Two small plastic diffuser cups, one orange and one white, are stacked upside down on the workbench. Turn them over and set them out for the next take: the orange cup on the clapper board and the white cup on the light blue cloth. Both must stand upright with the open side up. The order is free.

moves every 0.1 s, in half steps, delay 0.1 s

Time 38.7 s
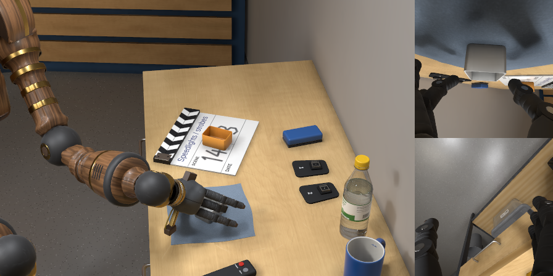C535 R417755450500600500564500577126t500425645i523574647m500574647r477574647e355725502 L495763565549564559423500564076t500548645i523408637m500454647r477407637e406742590

L481424474i500493495r500494495
L477428473i500495496r500497497
L480438478500498502500r500497497
L483454484
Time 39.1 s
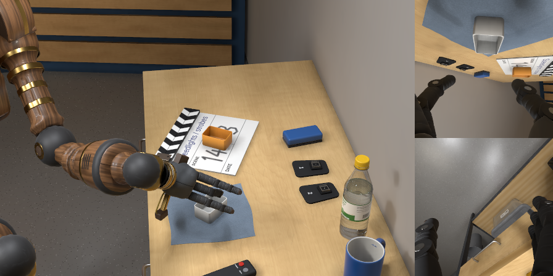C535 R417755450500600500564500577126t500425645i523574647m500574647r477574647e355725502 L491747560550564558424501565080t500549645i523399630m500452647r477401632e405737583

L491476492
L496492497
Lr500496496
hold
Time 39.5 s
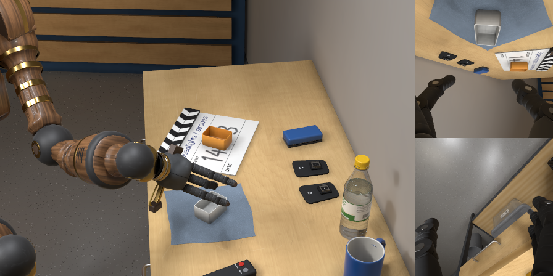C535 R417755450500600500564500577126t500425645i523574647m500574647r477574647e355725502 L489742558549564559423501564080t500550645i523398629m500452647r477400631e405735582

hold
hold
hold
hold
